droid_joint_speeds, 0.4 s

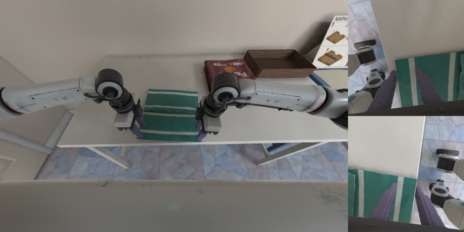R joints 73 39 -86 119 -104 86 -8, 368 -108 848, 0 8 -100, -100 4 0, 43. L joints 74 45 -86 118 -101 84 -20, 380 147 848, -1 -8 -100, 100 -4 0, 43. Torso joints 354. Base. Head 0 56. Camera 141 0 1311, 56 0 -83, 0 -100 0

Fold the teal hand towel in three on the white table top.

[-0.09, -0.04, -0.07, -0.06, -0.12, -0.06, 0.01, 0.66, -0.09, 0.00, -0.06, -0.05, -0.11, -0.08, -0.04, 0.66, 0.000, 0.000, 0.000, 0.000, 0.00, 0.00]
